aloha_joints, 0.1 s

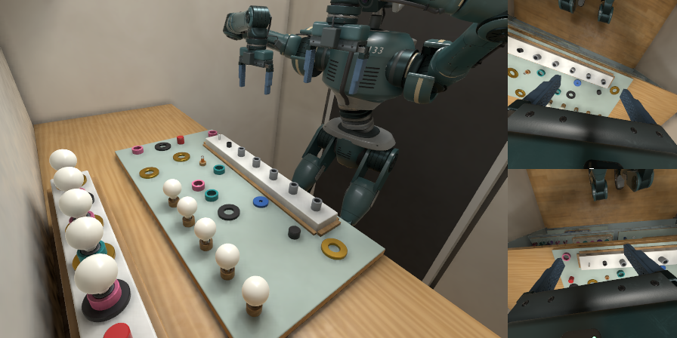R joints 115 61 -94 125 -70 97 -115, 344 -231 1052, 0 0 -100, 0 100 0, 110. L joints 124 27 -99 88 -60 98 -119, 443 100 1147, 0 0 -100, 0 100 0, 110. Torso joints 370. Base. Camera 1022 406 1287, -63 -57 -52, -69 72 5
[2.167, 0.468, -1.724, 1.544, -1.046, 1.708, -2.071, 1.00, 2.006, 1.069, -1.648, 2.181, -1.224, 1.698, -2.014, 1.00, 0.370, 0.000, 0.000, 0.000]

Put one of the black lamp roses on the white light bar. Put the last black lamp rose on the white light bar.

[2.165, 0.467, -1.725, 1.541, -1.045, 1.708, -2.072, 1.00, 2.005, 1.068, -1.649, 2.179, -1.224, 1.698, -2.016, 1.00, 0.370, 0.044, 0.004, -0.037]
